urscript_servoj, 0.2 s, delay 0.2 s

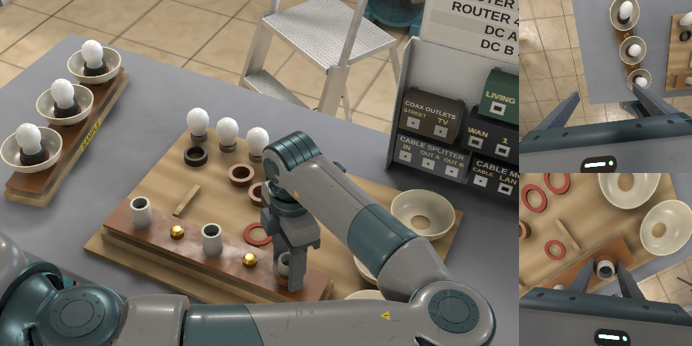R joints 90 68 -87 130 -88 92 -76, 451 -343 935, -1 0 -100, -67 -74 1, 53. L joints -28 135 37 90 129 -90 25, 564 409 1205, 0 0 -100, 0 -100 0, 128. Torso joints 665. Base. Camera -264 -633 1917, 65 31 -70, 43 -90 -1
servoj([1.5693, 1.1840, -1.5189, 2.2652, -1.5373, 1.6137, -1.3225]) # right
rq_move(150) # right
servoj([-0.4926, 2.3585, 0.6396, 1.5663, 2.2447, -1.5633, 0.4339]) # left
rq_move(0) # left
set_torso([0.665])
set_base([0.000, 0.000, 0.0000])

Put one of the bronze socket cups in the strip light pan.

servoj([1.5560, 1.1856, -1.5238, 2.2669, -1.5514, 1.6016, -1.3230]) # right
rq_move(176) # right
set_base([0.000, 0.000, 0.0004])
